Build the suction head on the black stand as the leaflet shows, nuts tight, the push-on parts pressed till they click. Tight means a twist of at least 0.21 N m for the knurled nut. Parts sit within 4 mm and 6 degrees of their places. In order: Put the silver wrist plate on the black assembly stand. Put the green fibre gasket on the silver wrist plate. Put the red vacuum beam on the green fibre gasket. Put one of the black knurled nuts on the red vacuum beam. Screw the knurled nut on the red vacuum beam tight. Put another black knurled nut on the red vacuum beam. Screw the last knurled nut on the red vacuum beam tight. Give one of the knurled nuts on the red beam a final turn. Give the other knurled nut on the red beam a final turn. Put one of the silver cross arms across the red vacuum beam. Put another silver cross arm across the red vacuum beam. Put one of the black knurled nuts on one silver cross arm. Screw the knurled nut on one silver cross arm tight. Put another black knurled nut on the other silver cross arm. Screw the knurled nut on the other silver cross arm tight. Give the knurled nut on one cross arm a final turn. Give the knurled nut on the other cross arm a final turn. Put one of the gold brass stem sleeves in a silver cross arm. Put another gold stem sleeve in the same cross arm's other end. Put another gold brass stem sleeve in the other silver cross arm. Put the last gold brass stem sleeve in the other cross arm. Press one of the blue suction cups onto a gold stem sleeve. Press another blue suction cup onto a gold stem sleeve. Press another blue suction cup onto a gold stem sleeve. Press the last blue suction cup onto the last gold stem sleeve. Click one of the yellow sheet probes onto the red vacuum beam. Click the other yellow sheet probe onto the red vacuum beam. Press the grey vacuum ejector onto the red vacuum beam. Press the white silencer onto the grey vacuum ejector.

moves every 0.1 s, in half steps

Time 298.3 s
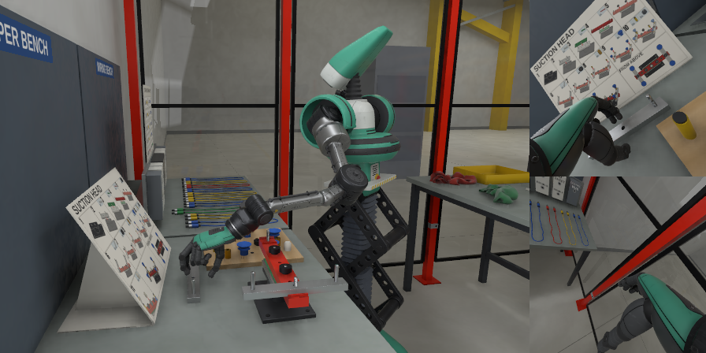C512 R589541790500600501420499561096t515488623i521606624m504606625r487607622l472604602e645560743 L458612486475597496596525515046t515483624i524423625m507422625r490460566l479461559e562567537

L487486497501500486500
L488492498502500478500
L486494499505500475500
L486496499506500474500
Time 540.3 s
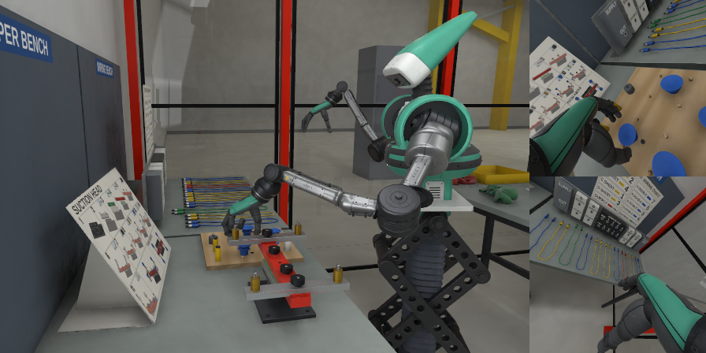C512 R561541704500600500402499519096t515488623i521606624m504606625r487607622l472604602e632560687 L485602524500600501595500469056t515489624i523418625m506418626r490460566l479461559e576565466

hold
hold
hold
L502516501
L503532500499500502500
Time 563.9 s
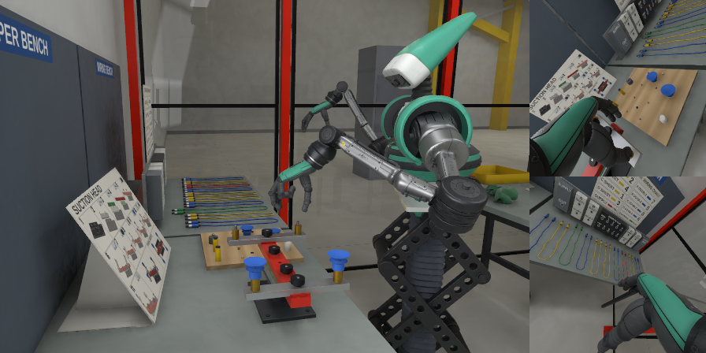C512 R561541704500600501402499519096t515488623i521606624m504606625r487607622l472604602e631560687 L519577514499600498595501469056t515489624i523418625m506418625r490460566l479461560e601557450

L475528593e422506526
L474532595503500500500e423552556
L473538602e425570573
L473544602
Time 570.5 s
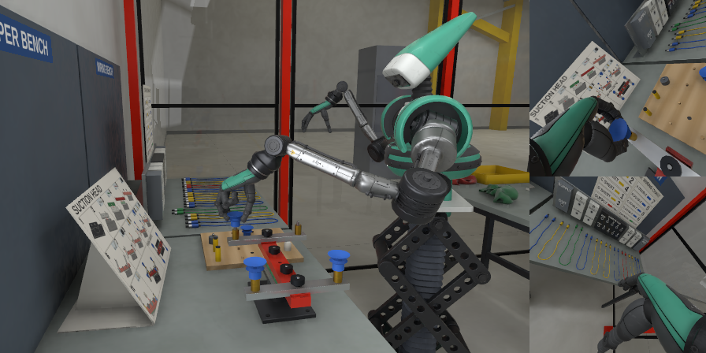C512 R561541704500600500402499519096t515488623i521606624m504606625r487607622l472604602e631560687 L482578494494600500595505469027t515474624i524431625m506433624r490457556l478458551e582554454

L502508501
L502510501
L500508500
L502508501
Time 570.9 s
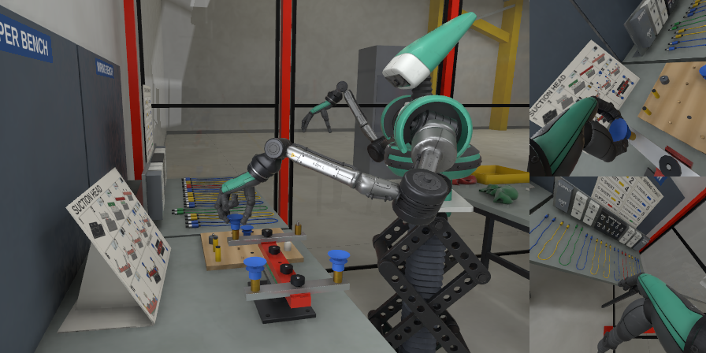C512 R561541704500600500402499519096t515488623i521606624m504606625r487607622l472604602e631560687 L482580494494600500595505469027t515474624i524431625m506433624r490457556l478458551e583554454

L502506501
hold
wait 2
L500506500
L500508500
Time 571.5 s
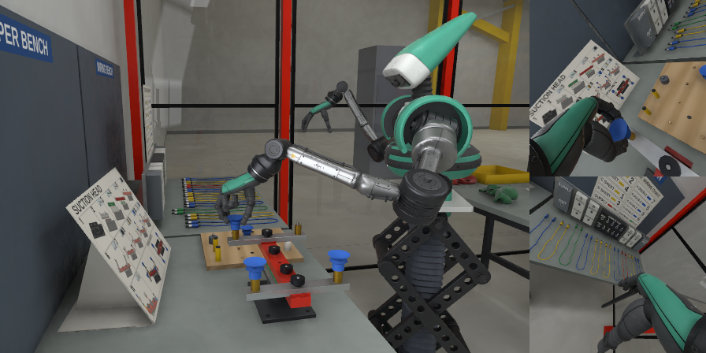C512 R561541704500600500402499519096t515488623i521606624m504606625r487607622l472604602e631560687 L482580494494600500595506469027t515474624i524431625m506433624r490457556l478458551e583554454

hold
hold
L500500500500500500500
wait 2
Lt503483496i498512497m501506498
Lt503485496i498510497
Lt501494499i499504499m500502499
Lt499500500i501500500m499500500
Lt500501500i500499500m499499500
Lt500501500i500498500m500498500
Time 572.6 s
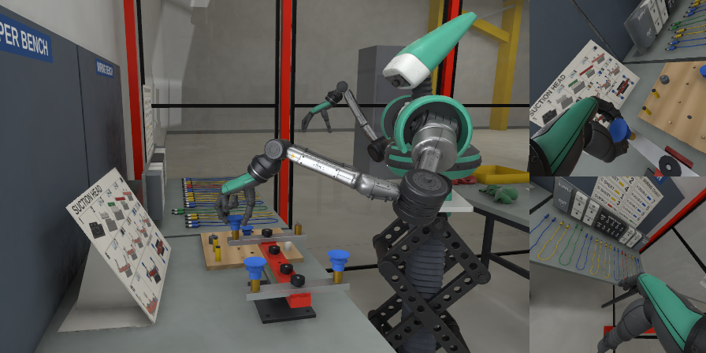C512 R561541704500600500402499519096t515488623i521606624m504606625r487607622l472604602e631560687 L482580494494600500595506469031t515476624i524429625m506432624r490457556l478458551e583554455

Lt500502500i500498500m500497500
Lt500504500i500496500m500495500
Lt500510500i500492500m500490501r500501502l500501501
Lr500502506l501502505
Lr500502504l500501504
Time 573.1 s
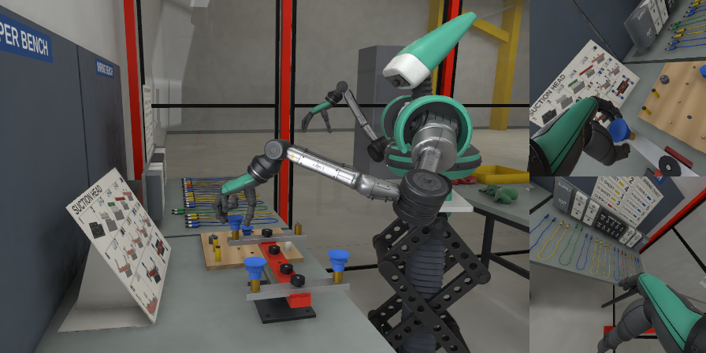C512 R561541704500600500402499519096t515488623i521606624m504606625r487607622l472604602e631560687 L482581494494600500595506469047t514484624i524422625m506422625r490458558l478459552e583554454

Lr500501506l501501506
Lm501499500r500501505
Lr500501505l501501504
Lr500500502
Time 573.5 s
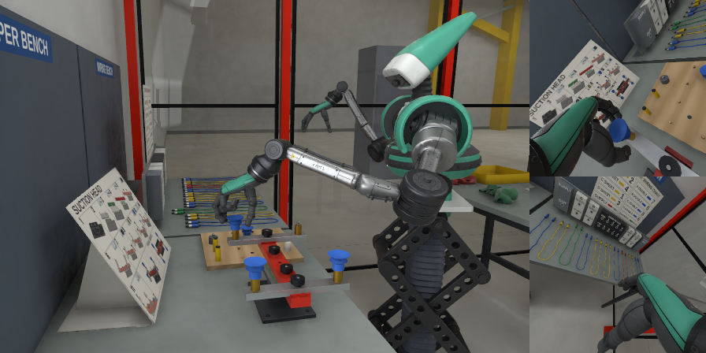C512 R561541704500600500402499519096t515488623i521606624m504606625r487607622l472604602e631560687 L482581494494600500595506469051t515486624i524421625m506420625r490460565l479461559e583554454

Lr500500501
hold
hold
L500482500t501502500i500497500m500497500
L503464505
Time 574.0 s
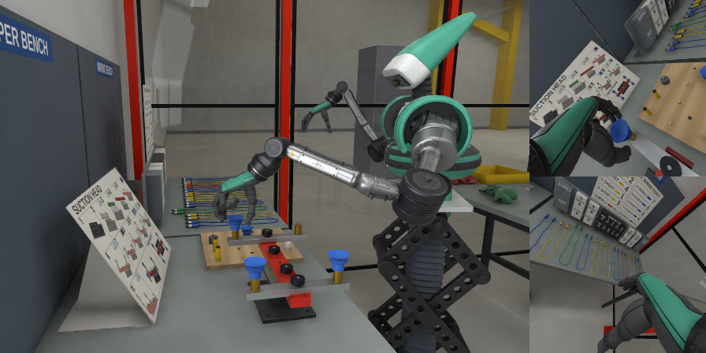C512 R561541704500600500402499519096t515488623i521606624m504606625r487607622l472604602e631560687 L482578494494600500595506469053t515487624i524419625m507419625r490460566l479461560e583554454

L503456531501500498500
L505460561500500497500
L505482585
L504506596500500497500
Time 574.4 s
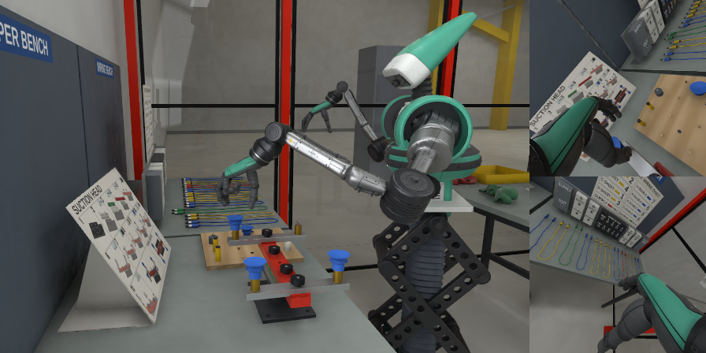C512 R561541704500600500402499519096t515488623i521606624m504606625r487607622l472604602e631560687 L483573507495600500595504469055t515488624i524418625m507417625r490460566l479461560e577555458

L504524599
L504530599500500497500
L505536598
L507540596501500498500
